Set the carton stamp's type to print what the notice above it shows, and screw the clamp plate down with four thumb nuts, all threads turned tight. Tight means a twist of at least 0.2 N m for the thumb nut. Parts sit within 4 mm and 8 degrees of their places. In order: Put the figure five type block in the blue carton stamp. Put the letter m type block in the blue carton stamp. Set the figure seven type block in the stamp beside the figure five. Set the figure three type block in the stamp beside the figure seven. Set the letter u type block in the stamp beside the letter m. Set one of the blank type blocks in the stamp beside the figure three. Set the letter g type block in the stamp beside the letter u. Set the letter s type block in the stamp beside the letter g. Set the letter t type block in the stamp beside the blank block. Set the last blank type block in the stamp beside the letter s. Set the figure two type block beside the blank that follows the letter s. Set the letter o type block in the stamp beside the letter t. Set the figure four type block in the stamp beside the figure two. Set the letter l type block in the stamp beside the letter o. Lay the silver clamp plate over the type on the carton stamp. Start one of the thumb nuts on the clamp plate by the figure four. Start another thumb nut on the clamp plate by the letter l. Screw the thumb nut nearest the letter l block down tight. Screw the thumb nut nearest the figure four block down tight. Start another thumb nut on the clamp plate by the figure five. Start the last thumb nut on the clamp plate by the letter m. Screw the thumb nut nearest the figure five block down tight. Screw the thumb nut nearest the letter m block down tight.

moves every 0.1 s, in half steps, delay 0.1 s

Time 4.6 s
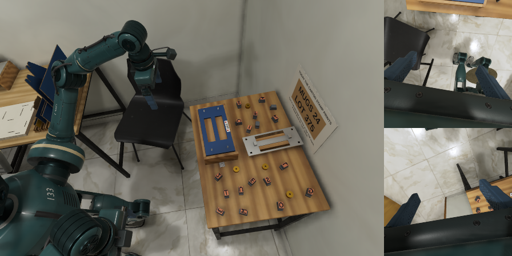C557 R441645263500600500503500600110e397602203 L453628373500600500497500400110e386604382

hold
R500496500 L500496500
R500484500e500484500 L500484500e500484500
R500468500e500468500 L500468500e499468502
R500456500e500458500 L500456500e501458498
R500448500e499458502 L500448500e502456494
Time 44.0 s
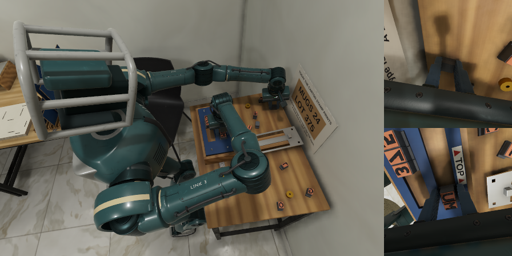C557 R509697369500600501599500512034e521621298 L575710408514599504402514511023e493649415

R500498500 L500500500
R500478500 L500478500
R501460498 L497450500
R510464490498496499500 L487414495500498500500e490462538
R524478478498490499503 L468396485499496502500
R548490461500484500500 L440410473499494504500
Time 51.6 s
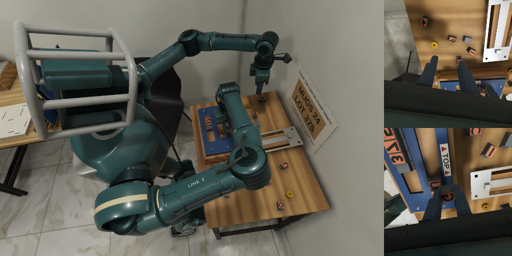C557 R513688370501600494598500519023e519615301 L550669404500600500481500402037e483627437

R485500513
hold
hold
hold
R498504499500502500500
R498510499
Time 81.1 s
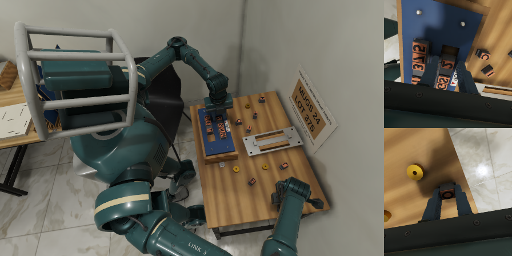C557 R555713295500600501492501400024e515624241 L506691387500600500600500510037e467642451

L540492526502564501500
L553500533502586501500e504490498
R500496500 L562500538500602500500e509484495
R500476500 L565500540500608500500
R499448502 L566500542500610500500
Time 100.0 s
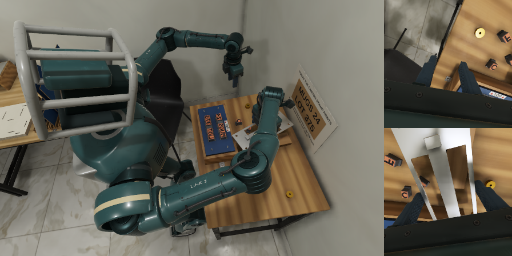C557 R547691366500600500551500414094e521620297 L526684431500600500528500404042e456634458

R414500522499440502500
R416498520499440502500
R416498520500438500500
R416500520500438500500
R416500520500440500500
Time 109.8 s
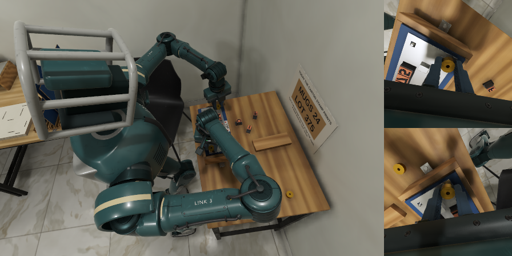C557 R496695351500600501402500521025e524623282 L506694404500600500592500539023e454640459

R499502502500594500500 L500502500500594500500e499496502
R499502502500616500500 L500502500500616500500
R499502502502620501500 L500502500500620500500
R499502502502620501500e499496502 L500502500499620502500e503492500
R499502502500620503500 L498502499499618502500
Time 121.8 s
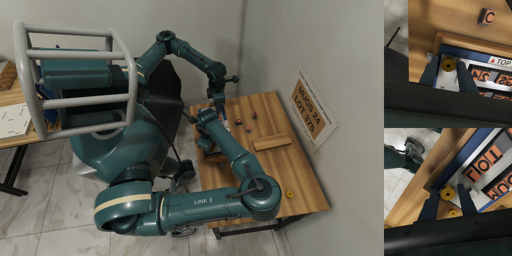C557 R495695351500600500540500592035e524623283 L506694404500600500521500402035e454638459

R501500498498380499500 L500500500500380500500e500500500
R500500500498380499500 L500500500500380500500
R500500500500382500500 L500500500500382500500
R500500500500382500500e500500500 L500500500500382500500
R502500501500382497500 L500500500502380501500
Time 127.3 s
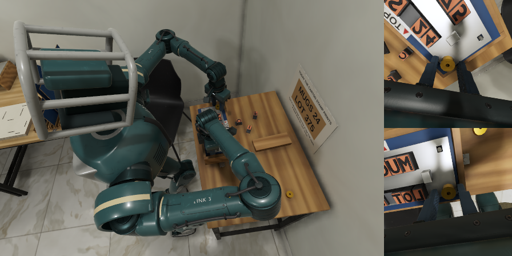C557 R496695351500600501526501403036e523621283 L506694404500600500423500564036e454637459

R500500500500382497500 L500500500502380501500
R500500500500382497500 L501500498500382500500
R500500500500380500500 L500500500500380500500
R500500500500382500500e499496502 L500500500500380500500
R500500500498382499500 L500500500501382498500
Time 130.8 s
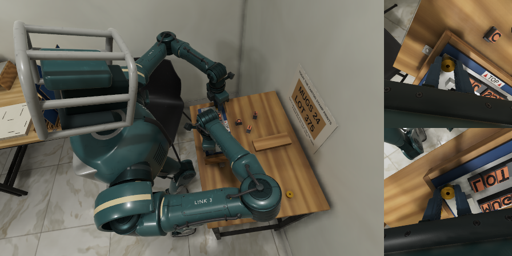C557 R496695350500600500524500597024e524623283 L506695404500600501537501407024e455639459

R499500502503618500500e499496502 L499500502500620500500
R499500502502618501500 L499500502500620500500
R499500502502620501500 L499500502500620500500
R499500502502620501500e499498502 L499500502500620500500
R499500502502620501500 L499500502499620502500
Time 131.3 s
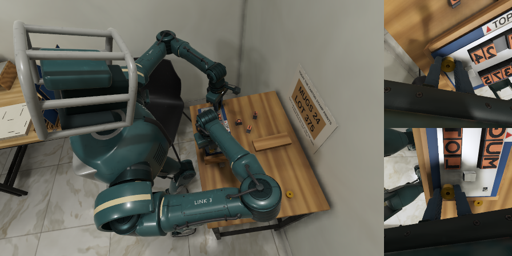C557 R496695350500600500598500521024e524623283 L506695404500600500432500427024e454638459

R500500503502620501500 L499500502500618500500e499492502
R500500503502620501500 L500500503500618500500
R500500503502618501500 L500500503500618500500
R500500503502620501500e499494502 L500500503500620500500
R500500503502620501500 L499500502500620500500
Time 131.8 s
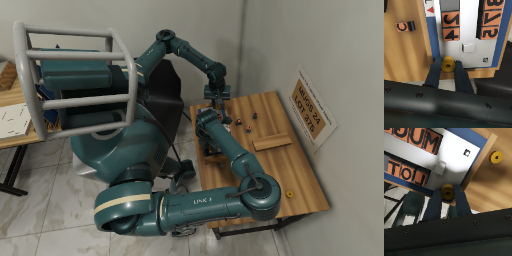C557 R496696350500600500561500421024e524622283 L506695404500600500404500529024e454637459

R500500503502620501500 L499500502500620500500e499492502
R500500503503620500500 L499500502500620500500
R500500503503618500500 L499500502500620500500
R500500503502618501500 L499500502500618500500
R500500503502612501500 L499500502500610500500
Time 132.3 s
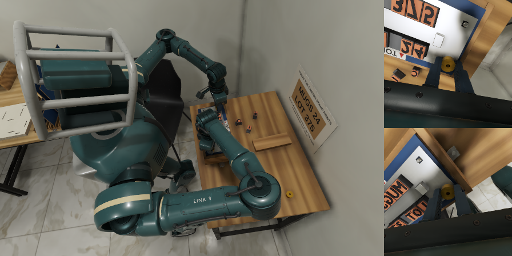C557 R496696350500600500456500410024e523621284 L506695404500600500485500599024e455636459

R499500502502570501500 L499500502500570500500
R499500502502524501500
R499500502500504500500 L499500502500504500500
hold
hold
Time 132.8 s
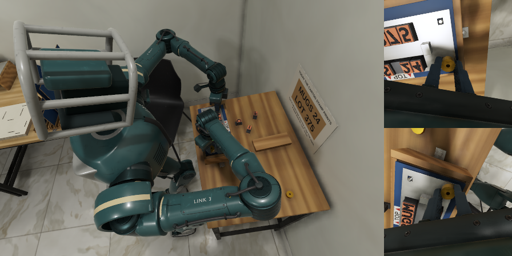C557 R496696350500600500422500437024e523621283 L506695404500600500527500596024e454636459

R499500502500500500512 L499500502500500500512
Le499492502
hold
hold
R501500498500490500500 L501500498499490502500
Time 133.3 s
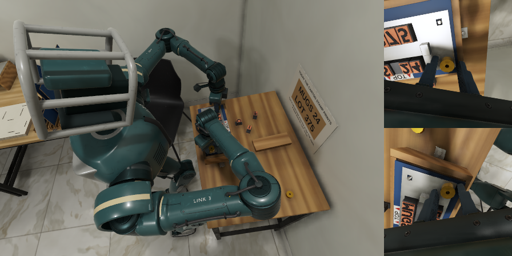C557 R495696351500600500422500437036e523621284 L506695404500600500527500596036e454635459

R501500498501448498500e500498497 L500500500500450500500
R500500500501406498500 L500500500500406500500
R500500500500386500500 L500500500500384500500
R500500500498380499500 L500500500500380500500
R500500500500380497500e499496502 L500500500502380501500e501498498
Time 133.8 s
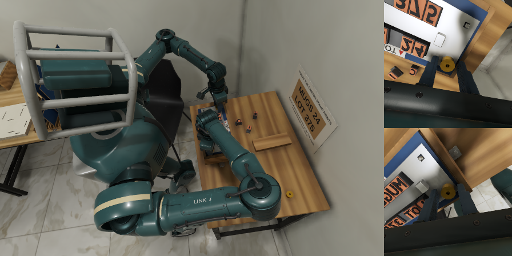C557 R495696351500600501481501402036e524622283 L506695404500600500458500591036e454636459

R500500500500380500500 L500500500502380501500
R500500500500382500500 L500500500500382500500
R500500500500380500500 L500500500500380500500
R500500500500380497500 L500500500501380498500e500500500
R500500500500382497500 L500500500503382500500
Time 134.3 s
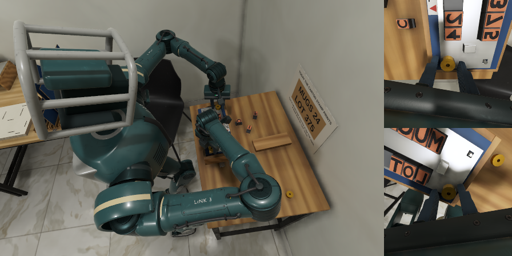C557 R495696351500600501581501441036e524622283 L506695404500600500400500502036e454637459

R500500500500380500500 L500500500500380500500
R500500500500380500500e499500502 L500500500500380500500
R500502500500382500500 L500500500500382500500e499498502
R500500500501382498500 L500500500500382500500
R500500500501380498500 L500500500500380500500
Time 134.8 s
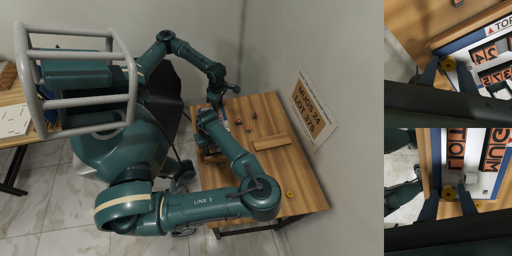C557 R495696351500600501588500547036e524622283 L506695404500600500455500411036e454638459

R500500500498380499500 L500500500500380500500
R500500500498382499500e500496503 L500500500500382500500e500502500
R500500500500382500500 L500500500502382501500
R500500500501380498500 L500500500502380501500
R501500498500380497500 L500500500501380498500e501502498
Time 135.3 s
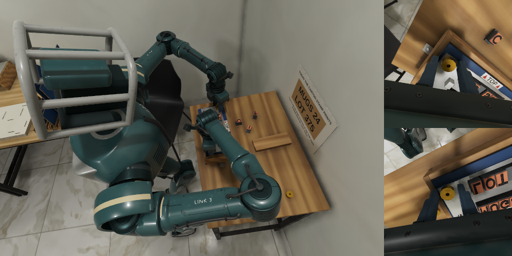C557 R495696351500600501496499600036e524623283 L506695404499600500561501421036e454639459

R500500500498380499500 L500500500501380498500
R500500500498382499500 L500500500500382500500
R500500500500382500500 L500500500500382500500e501502498
R500500500500388500500 L500500500500388500500
R500500500500430500500 L500500500501430498500
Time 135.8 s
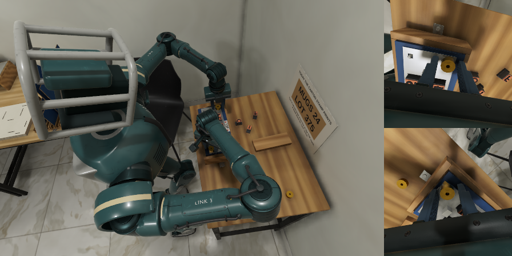C557 R495696351500600501408499540036e524624283 L506695404499600500598501520036e454640459

L500502500500476500500
R502500501500496500500
L500500500500500500500
R500500500
R498500499500502500480 L500500500500500500480
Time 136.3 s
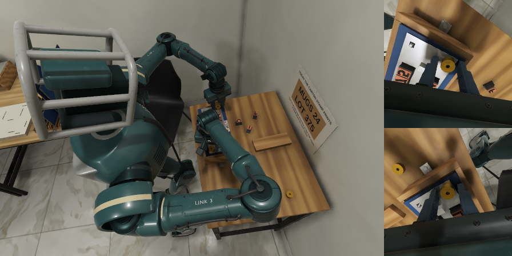C557 R496696351500600501402499520036e524624283 L506695404499600500592501540036e454640459

hold
hold
hold
R500500500500506500500e498494506 L500498500500508500500
R500500500500546500500e499490502 L500498500500548500500
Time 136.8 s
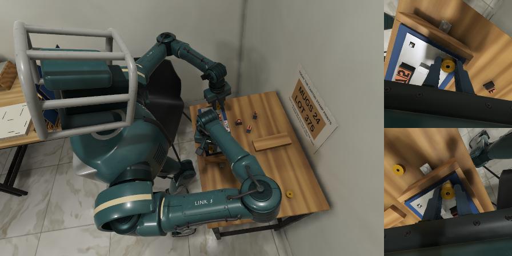C557 R496696350500600501402500521024e524624282 L506695404499600500592501539024e454640459

R500500500500590500500 L500498500500590500500
R499500502500610500500 L500498500500610500500e499494502
R499500502500614500500 L500498500500614500500
R499500502502614501500 L500498500500614500500
R499500502502614501500 L500498500499614502500
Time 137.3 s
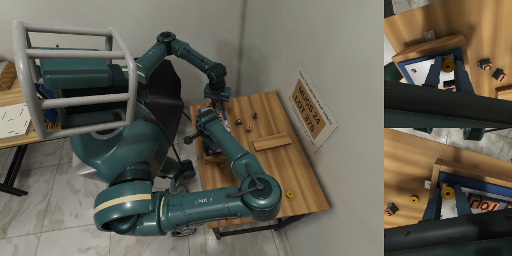C557 R496696350500600500454500589024e524622283 L506695404500600501589500455024e454639459

R499500502502614501500 L498498499499614502500e503492500
R499500502502612501500 L497498500499612502500
R499500502502614501500e499496502 L497498500500614500500
R499500502502614501500 L499498502500614500500
R499500502502614501500 L499498502499614502500
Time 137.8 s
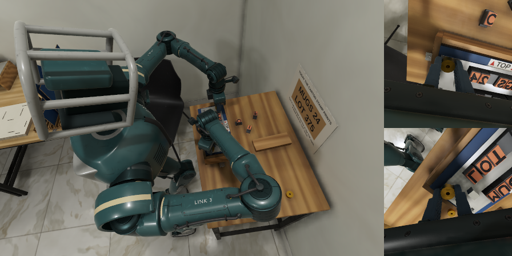C557 R496696350500600500555500583024e524623283 L506695404500600500503500400024e454638459

R500500503502612501500 L499498502499612502500
R500498503502614501500 L499498502500612500500e499494502
R500498503502614501500 L499498502500614500500
R500498503502614501500e499492502 L500498503500614500500
R500498503502614501500 L500498503500612500500
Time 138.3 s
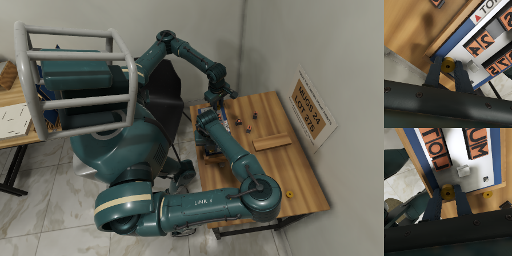C557 R495696350500600501600500492024e524623283 L506695404500600500414500449024e454638459

R500498503500614500500 L500498503500614500500
R500498503502612501500 L500498503500614500500e499494502
R500498503502614501500 L500498503500616500500
R500498503502616501500 L502498501500616500500
R499498502502616501500 L500500500500616500500
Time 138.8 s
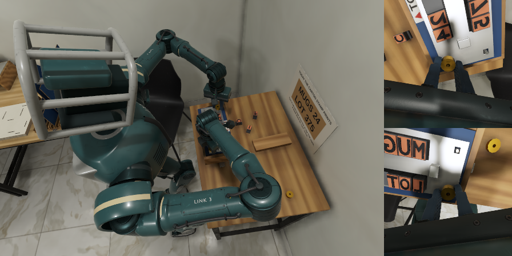C557 R496696350500600501542500409026e524622283 L506695404500600500414500550024e454637459

R499500502502616501500e499494502 L498500499500616500500e503492500
R499500502500614503500 L500500500500614500500
R499500502500608503500 L500500500499606502500
R500500503502568501500 L499500502499568502500
L499500502500526500500
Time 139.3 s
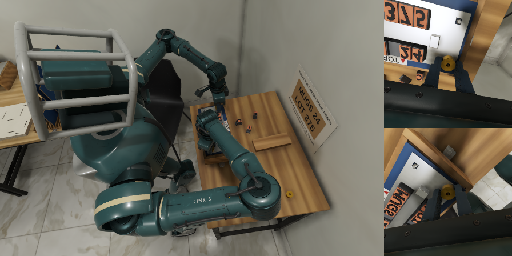C557 R496696350500600500445500416025e523621283 L506695404500600500495500600025e455636459

R500500503500504500500
hold
R500500503500504500500
R500500503500528500500
R502500501501550498500
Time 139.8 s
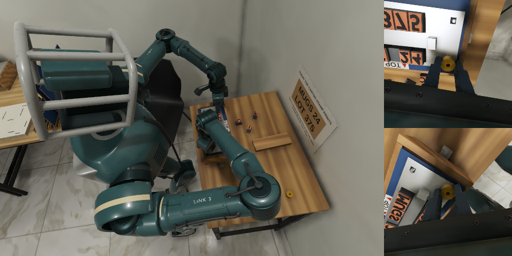C557 R495696350500600500438500422024e523621283 L506695404500600500500500600025e454636459

R502500501501538498500
R502500501500516500500
hold
hold
R502500501500502500510
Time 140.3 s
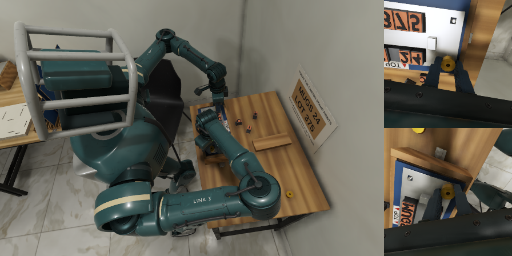C557 R495696350500600500423500436024e523621284 L506695404500600500500500600025e454636459

hold
hold
hold
R498490499 L499500502502502501510
R498472499
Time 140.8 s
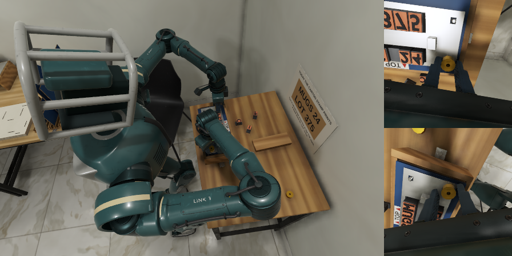C557 R496696351500600500423500437034e523621284 L506695404500600500500500600025e454636459

R505466496500494500500 L500500500500500500500
R515478491500482500500
R534490479500456500500 L501490498
R560496463500424500500 L500472500
R575500452500406500500e499504430 L502466494500494500500
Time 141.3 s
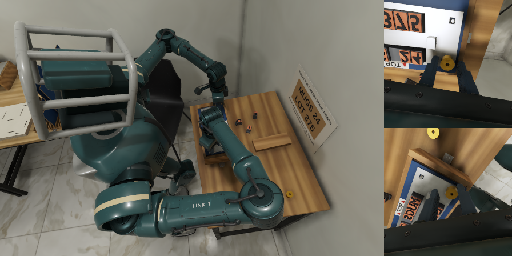C557 R501690347500600500440500420034e523618279 L506693404499600500501500600035e455636459

R579500450500402500500 L505478481500482500500
R579500450500398497500 L508490461500460500500
R577502451500398497500 L513498434500428500500e553500471
R577500451498400499500 L518500415500406500500e569500457
R579500450498400499500 L520500406500398500500e576502445
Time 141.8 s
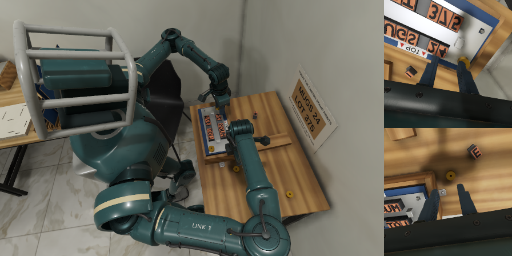C557 R522690334500600501529501404034e522621261 L508689393500600500461500592035e462634455

R579500450500398500500 L518500405500396500500e573500443
R577500451500398500500 L518500405500394500500
R577498451500398497500e491504473 L518500405500394500500
R578498452500400497500 L518498405500394500500
R578504452500400500500 L518502405500396500500
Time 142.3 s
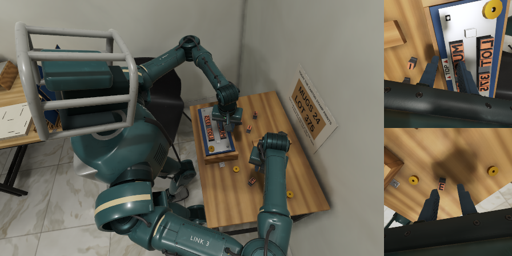C557 R544690320500600500595500467034e519623250 L513689367499600500402499518035e482634438

R577522451500398500500 L518502405500396500500
R577540451501400498500 L520500406501394498500
R570566456500408497500 L520500406500394497500
R560586463498422499508 L519502408498398499500
R537576478498450499500 L513518431498422499500
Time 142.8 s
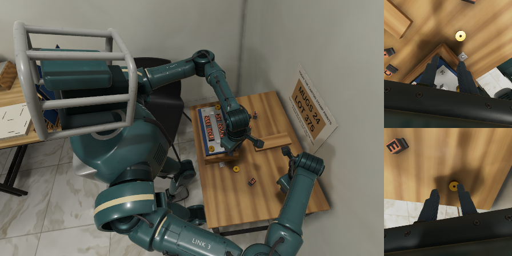C557 R564701307499600500585500553034e519630249 L519689341500600500431500428035e495636415

R516550492500478497500 L506534459500452500500e509516459
R503524500 L504548482500478500500e503516480
L501556496498492499500
R499500502500500500500 L500560500
R499500502 L499560502500502500507
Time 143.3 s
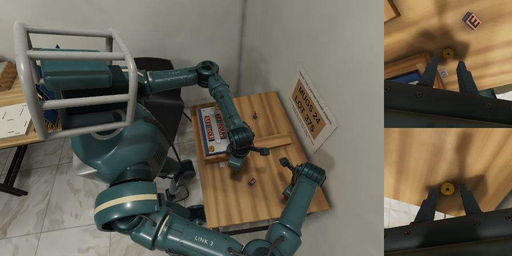C557 R568711305500600500575500566042e520636251 L520700333500600500457500410035e497641405

L500546500500502500500
L500530500
hold
L500504500
L500500500
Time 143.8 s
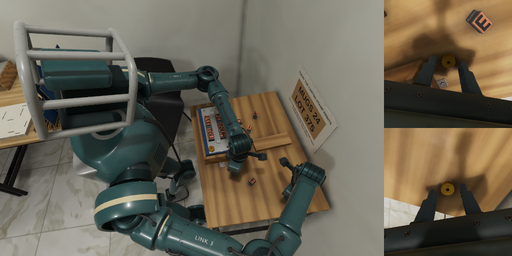C557 R568711305500600500575500566042e520636251 L520709333500600500457500410042e496647404

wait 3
L500504500
L498510499
L498514499
L500516500
L500512500
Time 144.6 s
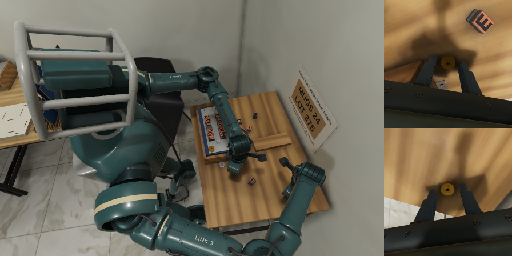C557 R568711305500600500575500566042e520636251 L520711333500600500457500410042e496648404

L500506500500500500474
R501506498 L500502500
R500512497
R498516499
R500516500
